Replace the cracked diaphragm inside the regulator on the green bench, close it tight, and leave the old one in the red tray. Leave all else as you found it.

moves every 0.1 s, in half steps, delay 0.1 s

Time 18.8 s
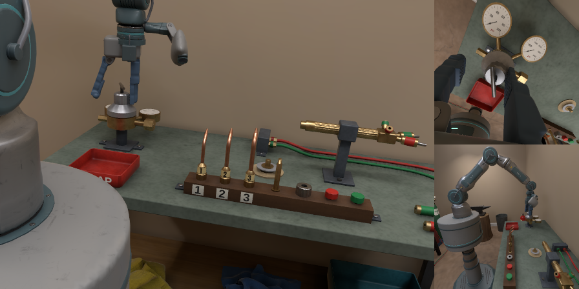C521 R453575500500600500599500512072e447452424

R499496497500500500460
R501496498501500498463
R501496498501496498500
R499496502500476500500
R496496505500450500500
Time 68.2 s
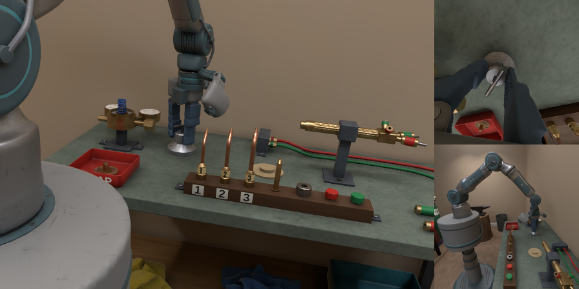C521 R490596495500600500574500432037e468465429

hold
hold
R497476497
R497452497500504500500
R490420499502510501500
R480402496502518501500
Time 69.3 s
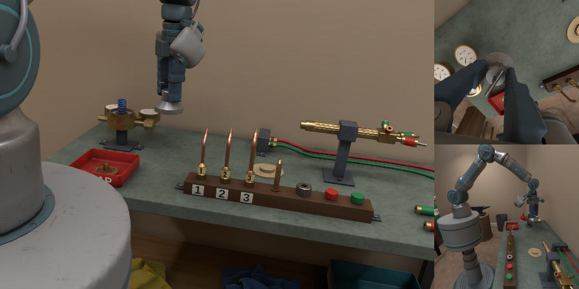C521 R478568495500600500555500416037e460449419

R400454498500530500500
R399472496499526502500
R403486497499522502500
R425502498499516502500
R450512499502510501500
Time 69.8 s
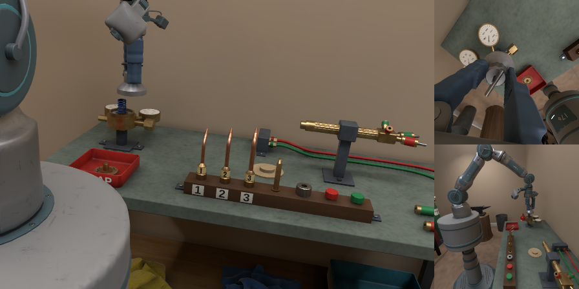C521 R453561495501600499533499406037e446443415

R476510497
R490502497
hold
R501496498
hold
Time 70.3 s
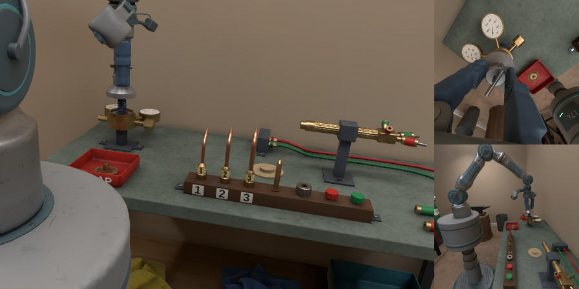C521 R450563495500600500532500405037e445444416

hold
R501514498
R503532499
R501546498
R501540498500502500500
R497526497500510500500
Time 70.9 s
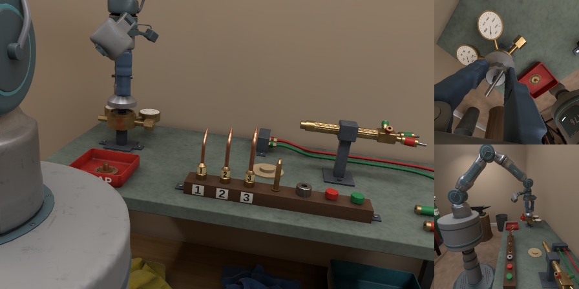C521 R450570495500600500531500405037e445446418

R495512496502520501500
R493506496502534501500
R491506495500548500500
R489506496499564502500
R485504500499572502500
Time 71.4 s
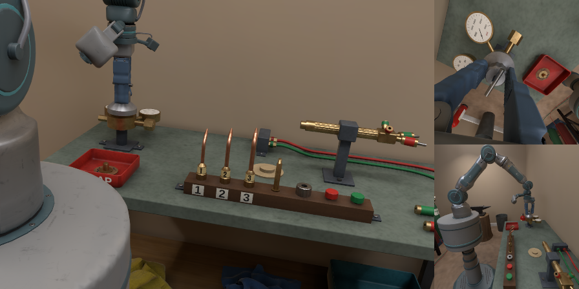C521 R449574495500600500504500400037e445448420

R487500500501574503500
R489500501501568503500
R492500500502544501500
R496500499
hold
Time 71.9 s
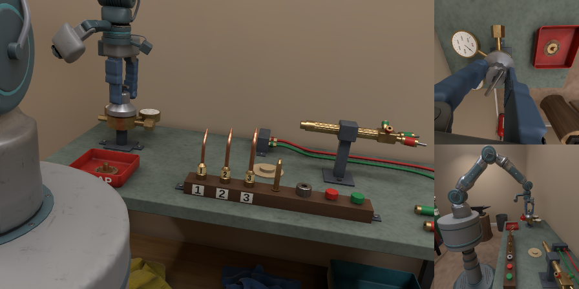C521 R447574495500600500454500411037e444449421

hold
R496500501502522501500
R493500502502548501500
R489498507502580501500
R488498511501600503500
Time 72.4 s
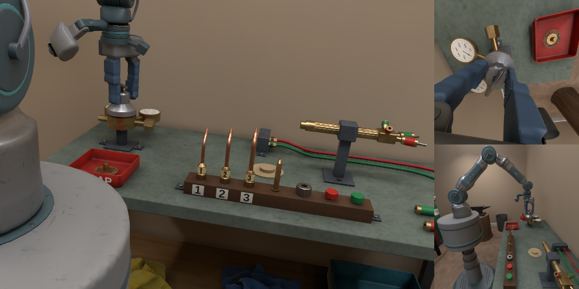C521 R446574496500600500435500424037e443449421

R490498514501612503500
R493498517501614503500
R497498518501616503500
R501498517502618501500
R505498516502618501500
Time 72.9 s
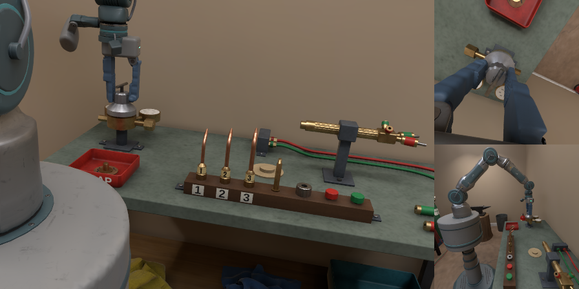C521 R444574500500600499403501522037e442452424

R508498515502616501500
R511498512502616501500
R514498510502616501500
R517496507502616501500
R518496503502616501500
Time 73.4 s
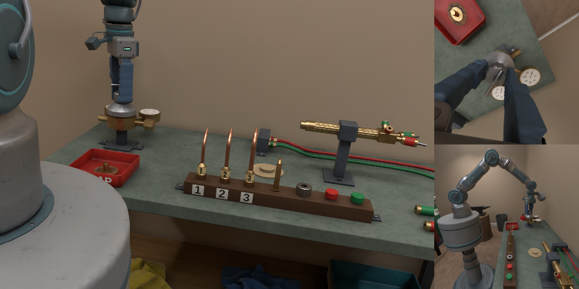C521 R446574503500600499459501591037e443454425

R519496500502616501500
R518496495502616501500
R518496491502618501500
R516496488502618501500
R513496485500614500500
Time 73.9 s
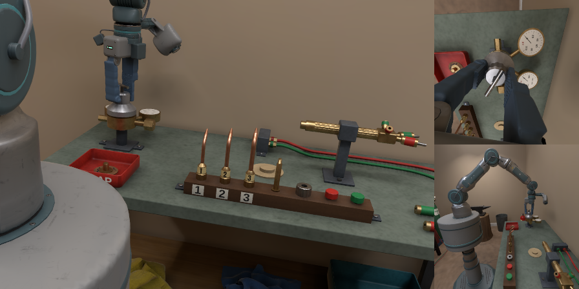C521 R451574503499600500557500582037e446454425

R512496483500608500500
R507496483498588499500
R504496487498564499500
R500496492498534499500
hold
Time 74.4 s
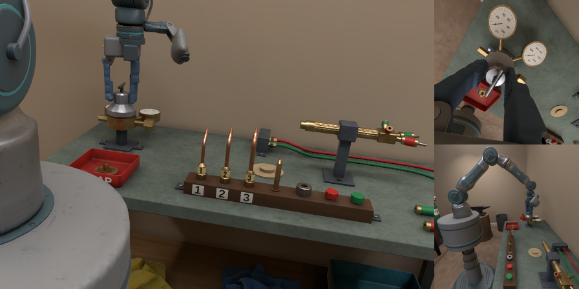C521 R453574501500600501598500520037e447452423

R499496496
hold
R499496496500500500500
hold
hold
R499498496500500500535
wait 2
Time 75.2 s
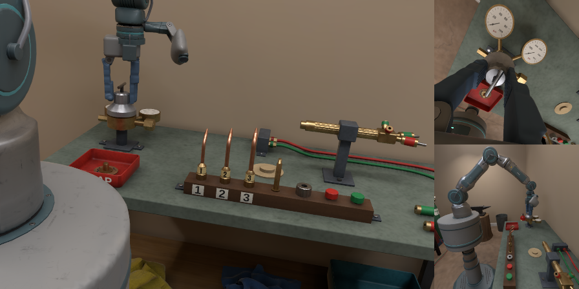C521 R453574500500600500599500517037e447452423

R499496497500498500500
R498496499
hold
R501498503500486500500
R505498506500462500500
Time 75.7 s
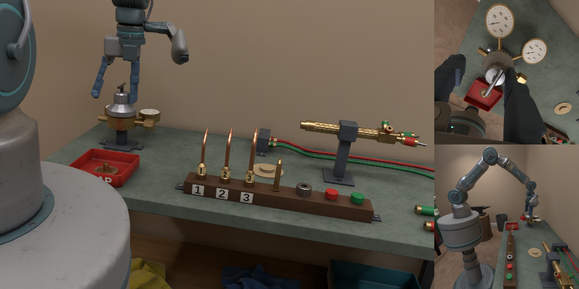C521 R453574500500600500598500518072e447452424

R504498514500428500500
R498498520501400498500
R489496522501382498500
R478496516501374498500
R472496510502374501500
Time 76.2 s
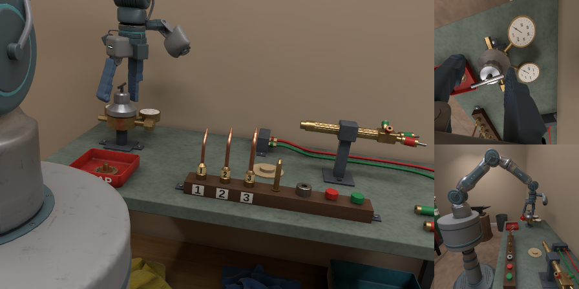C521 R453574505500600500558500581072e447455426

R467498504502374501500
R469498499500374500500
R469498492501372498500
R471498485500374500500
R475496478500374500500
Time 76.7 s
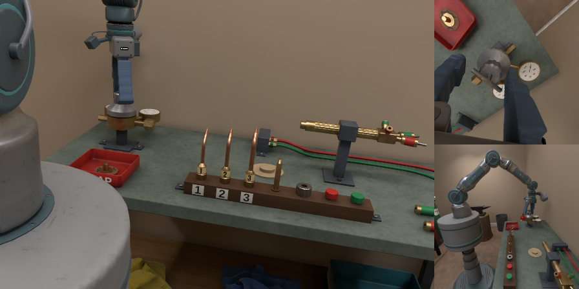C521 R445575506501600500453501588072e443455427

R481496473500374500500
R484496470502374501500
R491498468500374500500
R497498468500374500500
R506498468498374499500
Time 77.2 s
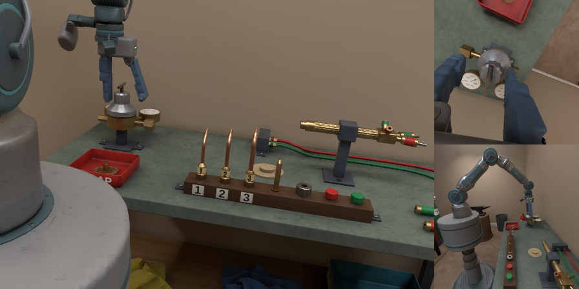C521 R442574498500600501401500486072e441450422

R511498470498374499500
R518496474498374499500
R522496477500374500500
R526498483501374498500
R528498490501372498500
